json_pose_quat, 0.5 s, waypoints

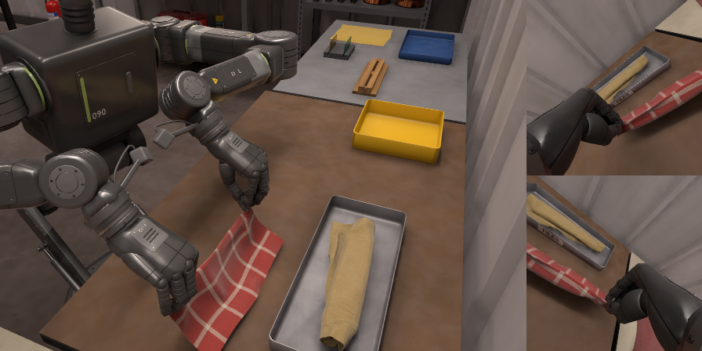R 568 -254 109, 9 3 -100, 97 22 9, 0, tips 14 37 123, 21 47 124, 3 45 124, -13 47 122, -28 49 109. L 519 -38 108, 9 1 -100, -97 -22 -9, 0, tips 15 -40 123, 21 -46 124, 3 -50 126, -13 -47 122, -27 -49 109. Base. Camera 898 -500 607, -48 65 -59, 80 59 0
{"right": {"position": [0.568, -0.254, 0.109], "rotation": [0.025, 0.622, 0.782, 0.039], "gripper": 0.000, "thumb": [0.014, 0.037, 0.123], "index": [0.021, 0.047, 0.124], "middle": [0.003, 0.045, 0.124], "ring": [-0.013, 0.047, 0.122], "little": [-0.028, 0.049, 0.109]}, "left": {"position": [0.519, -0.038, 0.108], "rotation": [0.032, -0.781, 0.622, -0.032], "gripper": 0.000, "thumb": [0.015, -0.040, 0.123], "index": [0.021, -0.046, 0.124], "middle": [0.003, -0.050, 0.126], "ring": [-0.013, -0.047, 0.122], "little": [-0.027, -0.049, 0.109]}, "base": [0.000, 0.000, 0.000]}

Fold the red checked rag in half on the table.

{"right": {"position": [0.483, -0.273, 0.064], "rotation": [0.033, 0.622, 0.781, 0.051], "thumb": [0.019, 0.064, 0.110], "index": [0.019, 0.031, 0.117], "middle": [0.005, 0.038, 0.120], "little": [-0.027, 0.050, 0.109]}, "left": {"position": [0.435, -0.057, 0.064], "rotation": [0.046, -0.781, 0.622, -0.042], "thumb": [0.019, -0.068, 0.110], "index": [0.019, -0.030, 0.116], "middle": [0.004, -0.041, 0.121]}}
